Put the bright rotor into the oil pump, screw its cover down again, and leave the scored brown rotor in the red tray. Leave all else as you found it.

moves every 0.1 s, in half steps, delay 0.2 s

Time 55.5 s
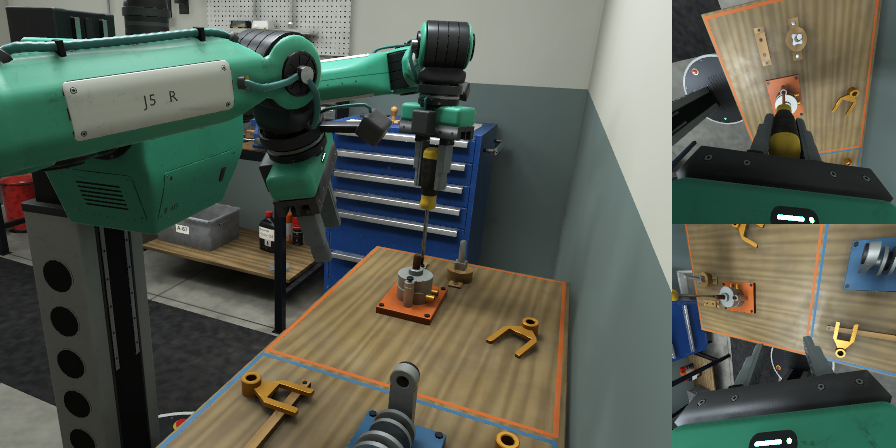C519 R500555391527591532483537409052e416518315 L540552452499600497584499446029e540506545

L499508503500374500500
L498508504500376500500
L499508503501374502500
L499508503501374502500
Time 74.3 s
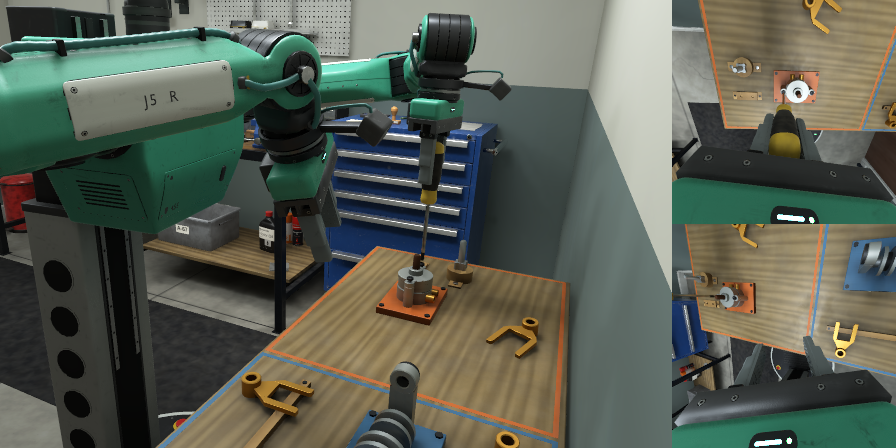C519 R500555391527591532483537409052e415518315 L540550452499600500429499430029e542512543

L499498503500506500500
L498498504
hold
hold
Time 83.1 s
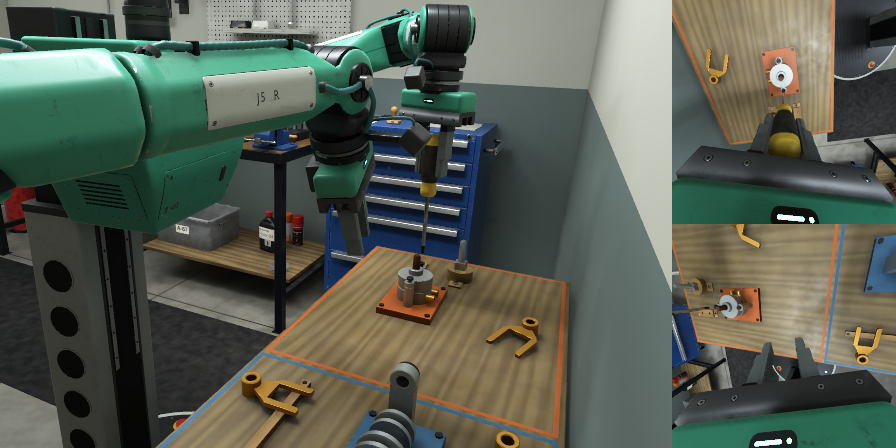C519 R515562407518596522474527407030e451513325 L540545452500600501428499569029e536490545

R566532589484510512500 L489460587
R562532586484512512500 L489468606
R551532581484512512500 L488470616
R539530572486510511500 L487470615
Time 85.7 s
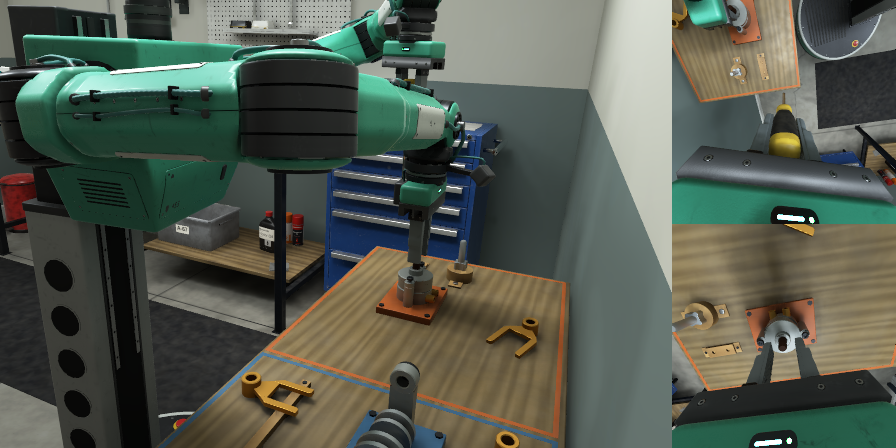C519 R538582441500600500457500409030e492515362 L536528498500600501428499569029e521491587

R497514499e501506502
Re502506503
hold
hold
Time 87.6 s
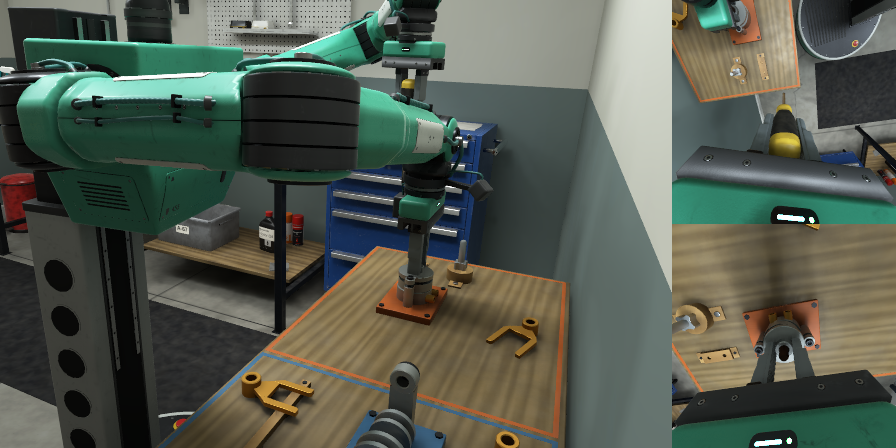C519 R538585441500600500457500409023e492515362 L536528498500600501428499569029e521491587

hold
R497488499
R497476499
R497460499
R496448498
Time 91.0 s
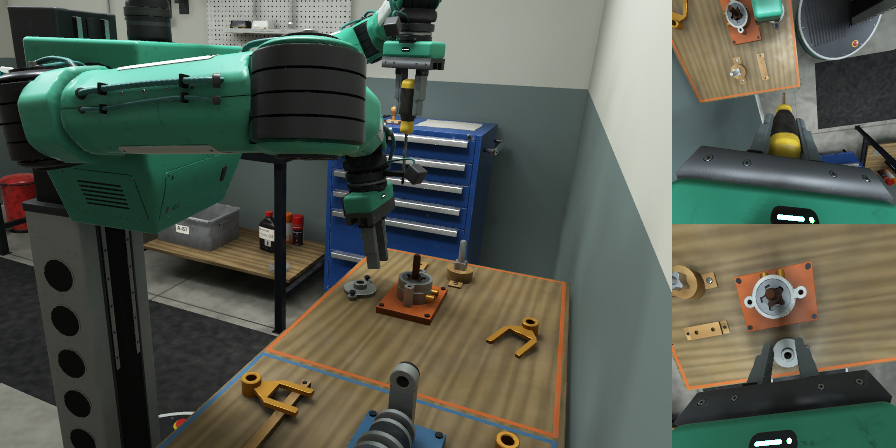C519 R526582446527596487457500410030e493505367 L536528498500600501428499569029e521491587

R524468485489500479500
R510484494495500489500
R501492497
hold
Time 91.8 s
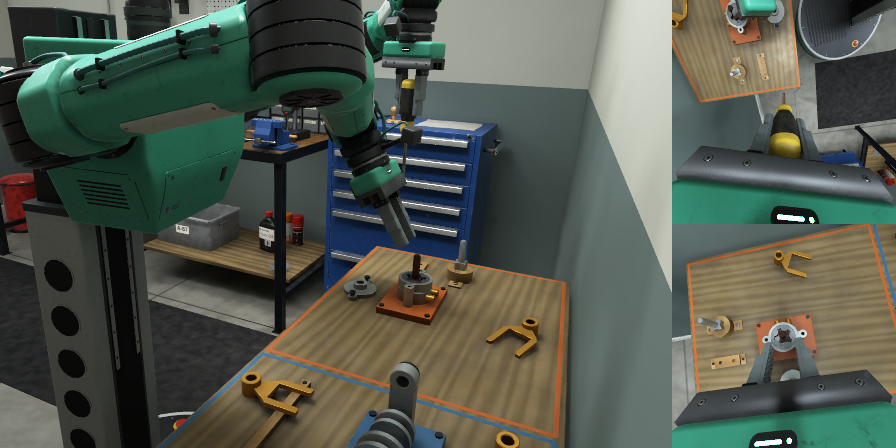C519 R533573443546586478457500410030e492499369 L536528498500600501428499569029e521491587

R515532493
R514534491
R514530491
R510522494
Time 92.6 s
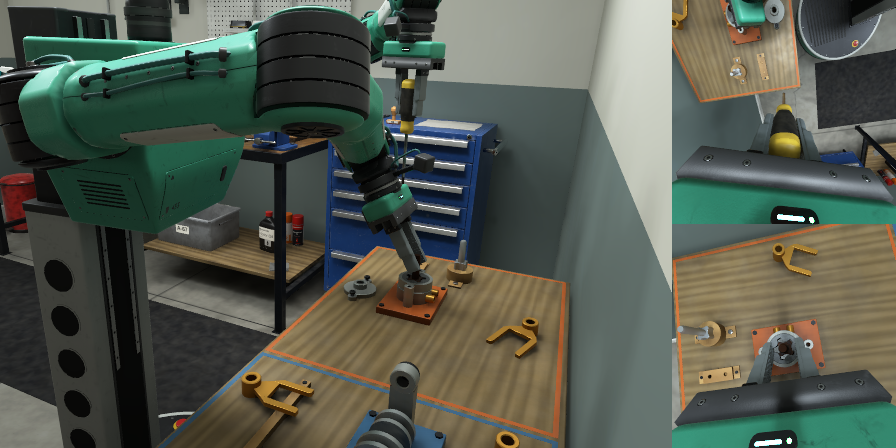C519 R539583441546586478457500410030e494505369 L536528498500600501428499569029e521491587

R497498499500500500470
hold
hold
hold
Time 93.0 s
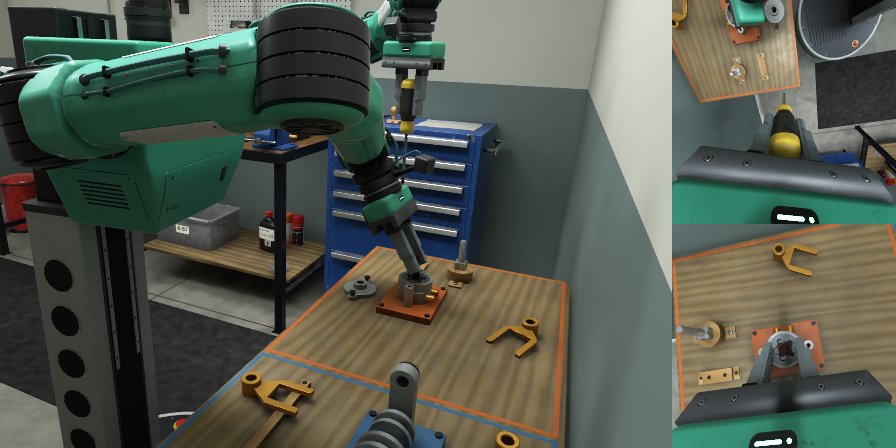C519 R539584441546586478457500410012e494505369 L536528498500600501428499569029e521491587

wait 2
R499492498
R499482498
R497462499
R496446498
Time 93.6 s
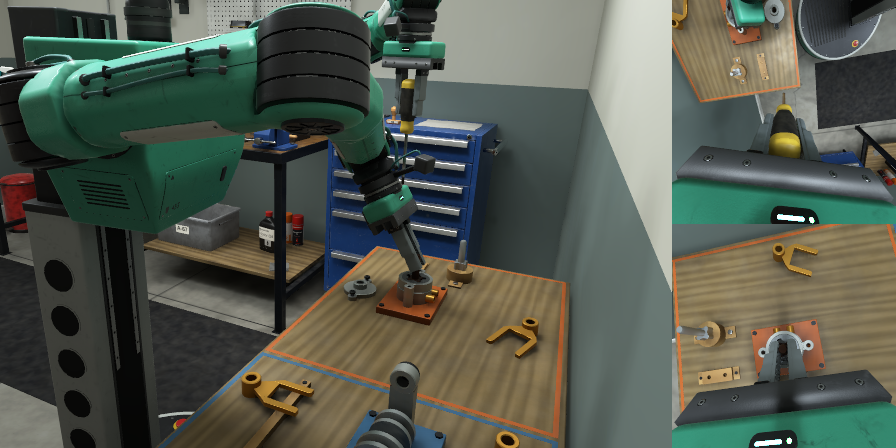C519 R539583441546586478457500410011e494504368 L536528498500600501428499569029e521491587

R494432487503504498500
R489428471508508495500e466464462
R482432445517514494500e447472434
R475440423523520492500e428486408
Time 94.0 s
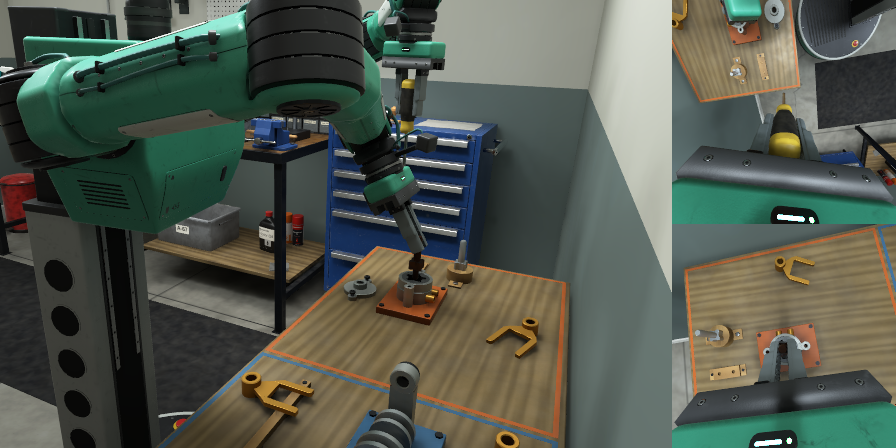C519 R538571439546586478455502411011e489498364 L536528498500600501428499569029e521491587

R471448405528526492500
R467450400532530491500
R466452398533530493500
R468452397533530493500e375520404
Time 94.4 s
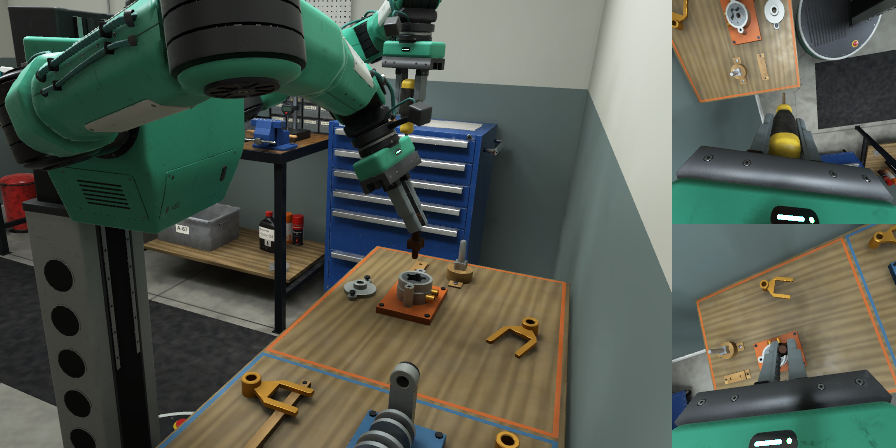C519 R533560423549586486443520420011e471497343 L536528498500600501428499569029e521491587

R468456397533528493500e369522417
R468462397533528496500
R466476394534528497500
R466488391534530497500
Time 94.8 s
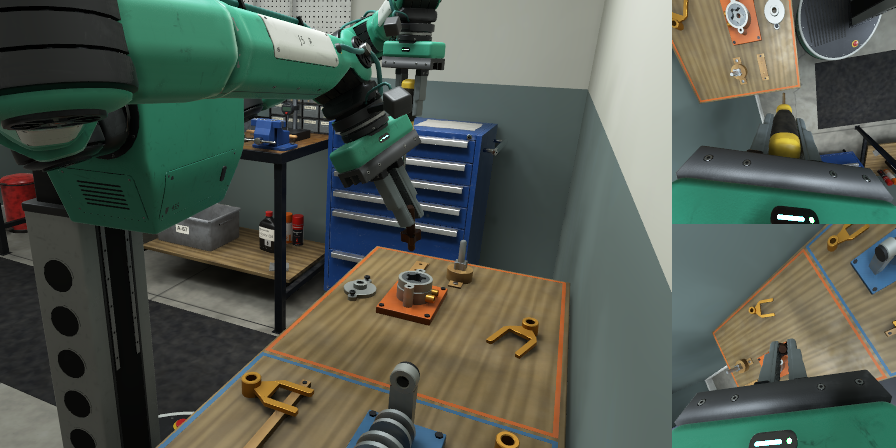C519 R526550401552586498430541441011e444502324 L536528498500600501428499569029e521491587

R465494389534530497500
R465494389535528499500e372542477
R466496391535528499500e378538487
R466496394533528500500e391536496
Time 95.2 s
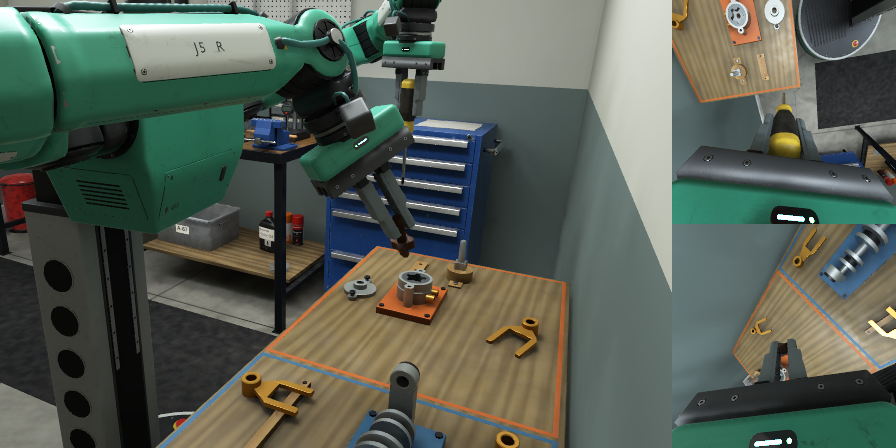C519 R519548378554584508421553469011e415513315 L536528498500600501428499569029e521491587

R466496391534528502500e402532503
R467494388535528504500
R466496391535526504500
R466498391534526505500
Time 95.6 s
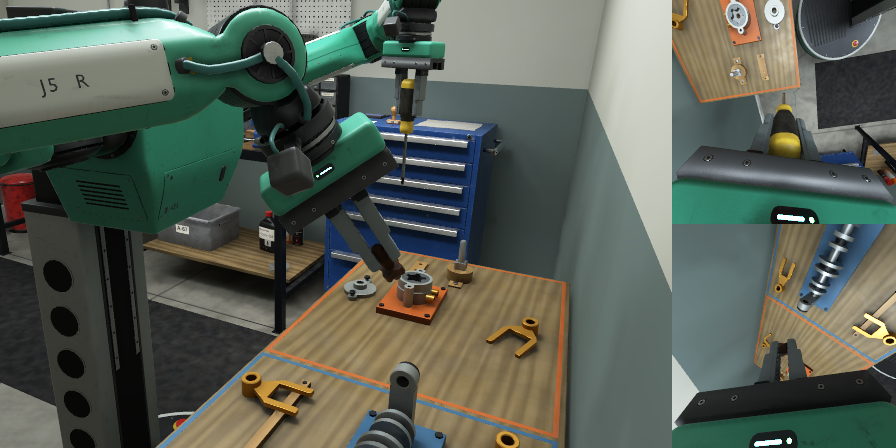C519 R512548355556581518418557500011e393520316 L536528498500600501428499569029e521491587

R467506395535526506500
R469516399535526506500
R471536405536526508500
R472552411536526508500
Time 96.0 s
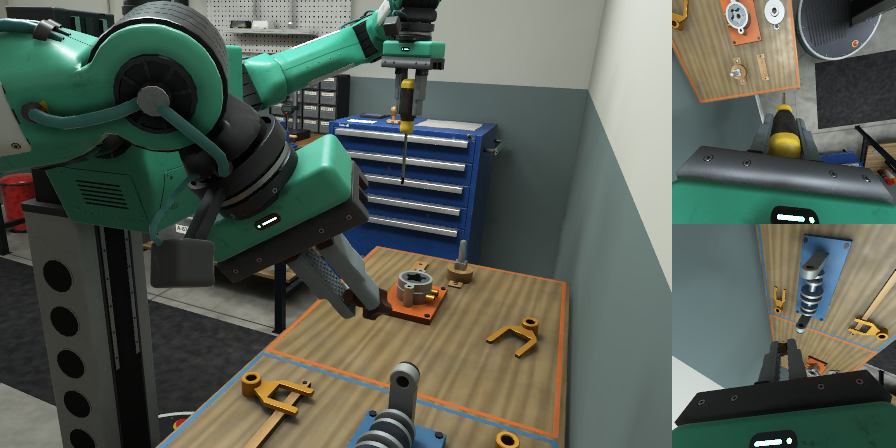C519 R505549332557577528418550530011e382523318 L536528498500600501428499569029e521491587

R474566415537524510500
R474570417535524511500
R475574416535524511500
R475572419535524511500
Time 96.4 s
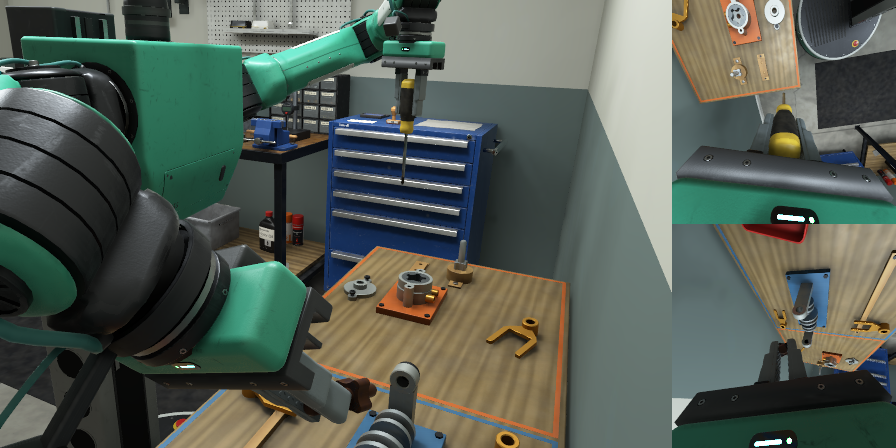C519 R499561312558572538423533555011e379524319 L536528498500600501428499569029e521491587

R476570421535522511500
R477562427531518511500
R482548445525514510500
R487530465516510506500
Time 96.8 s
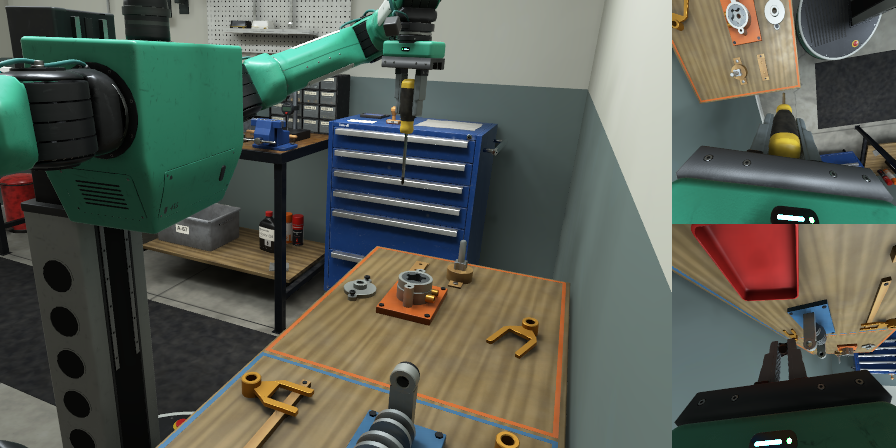C519 R493576295560565546432511573011e384525317 L536528498500600501428499569029e521491587

R493512485
R496500498501502502500
hold
R499496503
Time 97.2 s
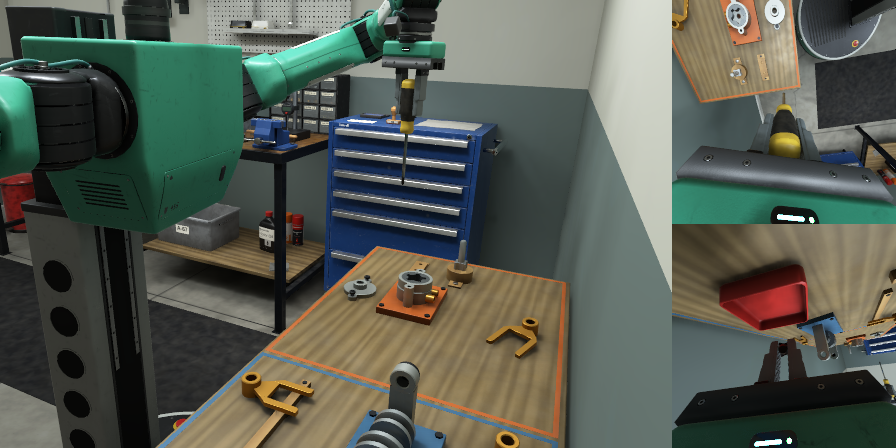C519 R491583288560563549436501577011e387525317 L536528497500600501428499569029e521491587

hold
hold
R500496504
R500496507
hold
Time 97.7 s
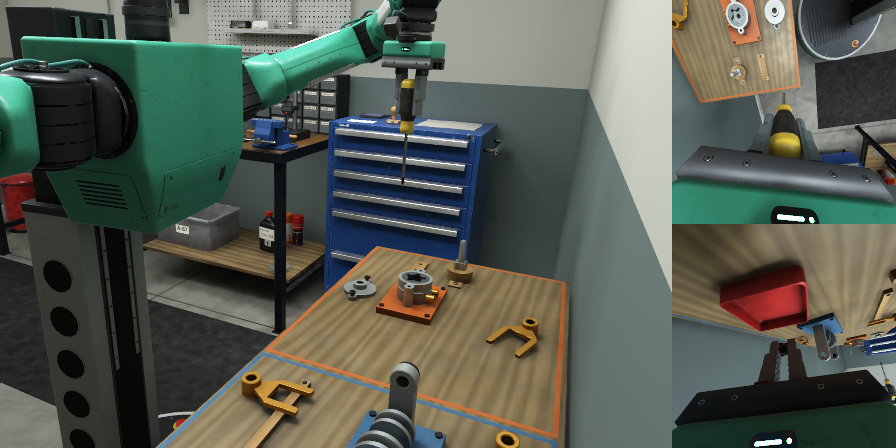C519 R491583288560563549437500577011e387525317 L536528498500600501428499569029e521491587

hold
R499498503
R499508503
R499518503
R499534503
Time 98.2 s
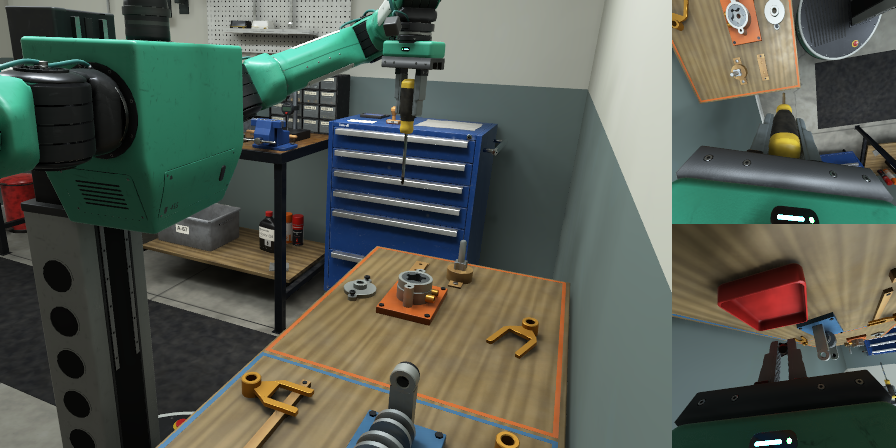C519 R492583289560563549437500577011e387525316 L536528498500600501428499569029e521491587

R498548504
R499550503502500499500
R499538503
R499524503
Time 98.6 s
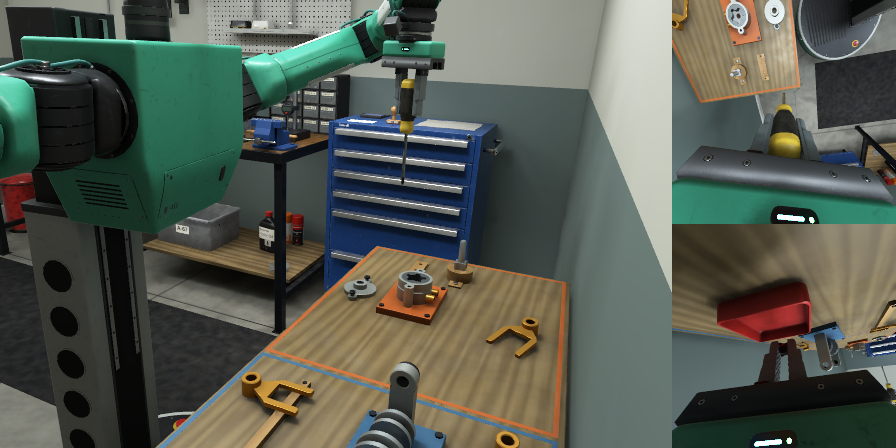C519 R492591289560563549437500577011e390526316 L536528498500600501428499569029e521491587

R497510502498500501515
R498502504
hold
hold
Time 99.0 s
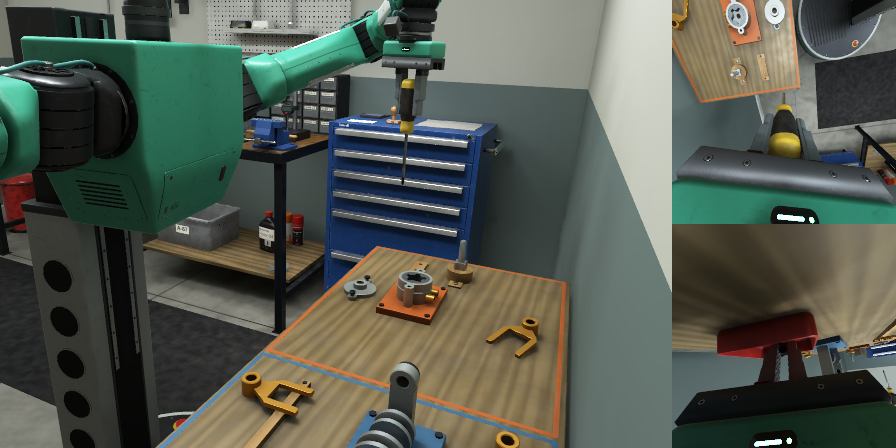C519 R492596289560563549436500577026e392527316 L536528498500600501428499569029e521491587

R498498501
hold
hold
hold
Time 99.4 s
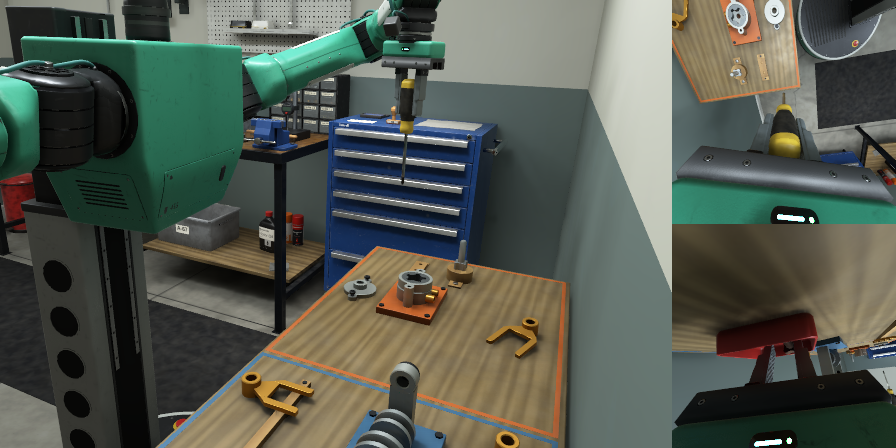C519 R492596289560563549436500577026e392527316 L536528498500600501428499569029e521491587

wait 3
R498496501
hold
hold
R499496503
R498494504
R496484500
R491472496
R488452496499498498500
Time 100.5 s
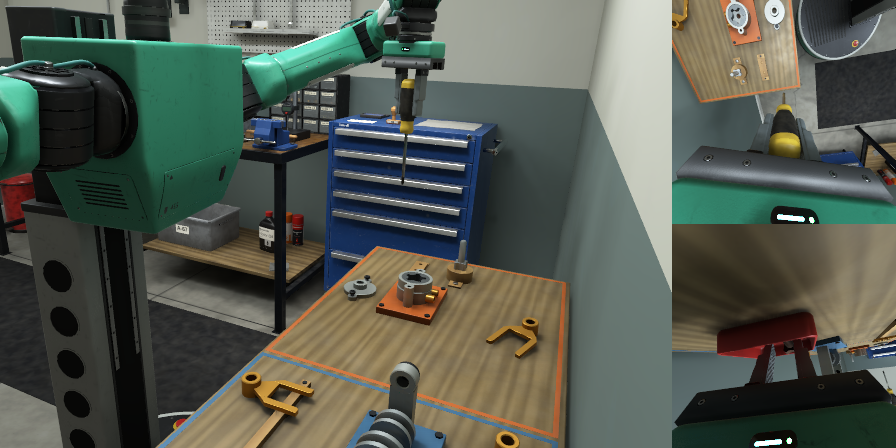C519 R491595289560563549436500577026e391527316 L536528498500600501428499569029e521491587

R487438501496498498500
R498432523489494498500
R510436550483488496500
R527444580476482496500
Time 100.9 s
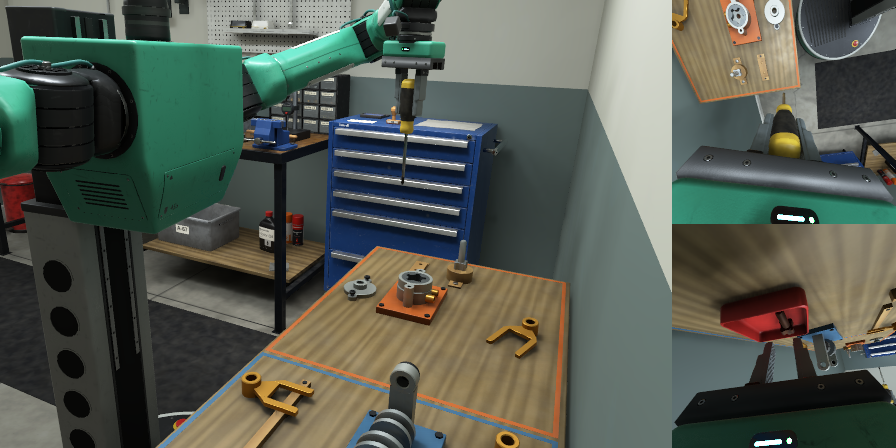C519 R490585289559564548435503576026e386525317 L536528497500600501428499569029e521491587

R535450596472478497500
R540452607472474497500 L499498503
R539454606473474496500
R539454606473474496500
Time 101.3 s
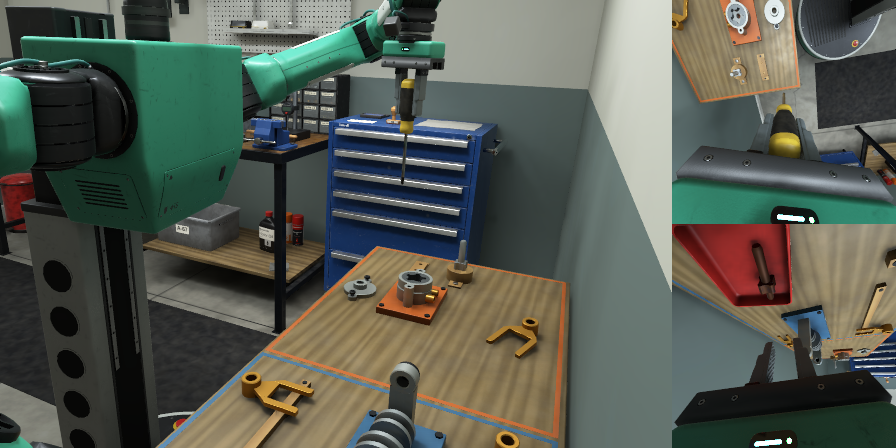C519 R497574308554572544424518563026e382524318 L536528498500600501428499569029e521491587

R539454606473474496500
R540456607473474498500
R541462609473474498500
R542474611476472499500e569486489 Le502502499
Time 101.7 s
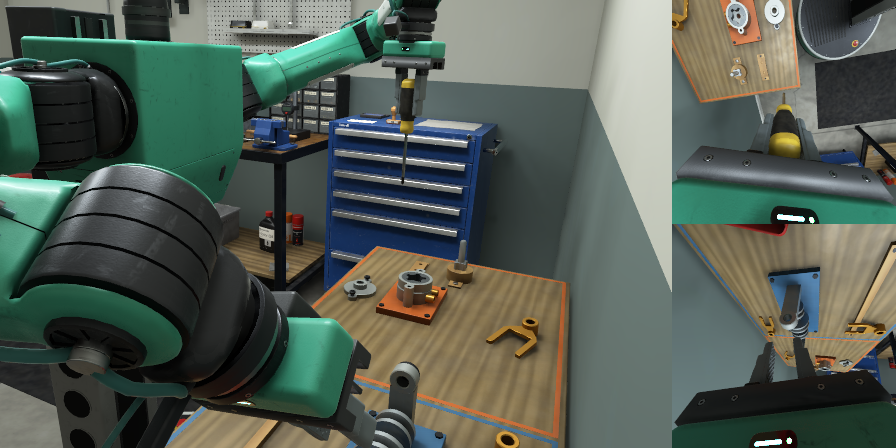C519 R506565329548579539415530543026e388524316 L536528498500600501428499569029e521491587

R542486611476472499500e580480492
R543492613476470499500
R543500613477470501500
R544502614478470499500
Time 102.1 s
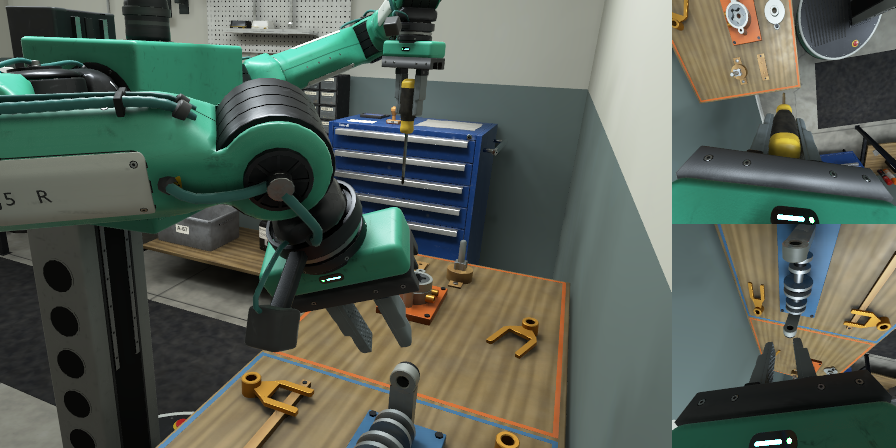C519 R516562352541585533409536519026e403520315 L536528498500600501428499569029e521491587

R543500613479470501500
R541500614479468501500e624476521
R544498614479468501500e628468530
R542498611479470501500
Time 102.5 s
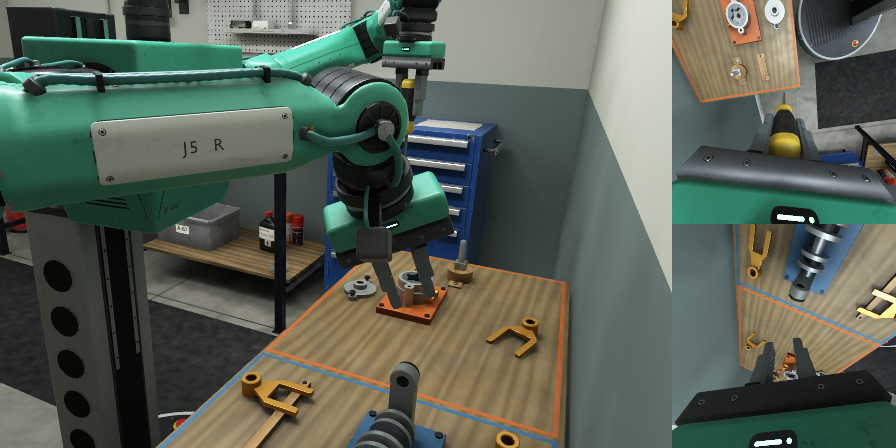C519 R526562376533590527407536492026e426517317 L536528498500600501428499569029e521491587

R543500613481468503500
R543500613482468505500
R543500613482468505500e629476572
R543502613482468505500e618474577
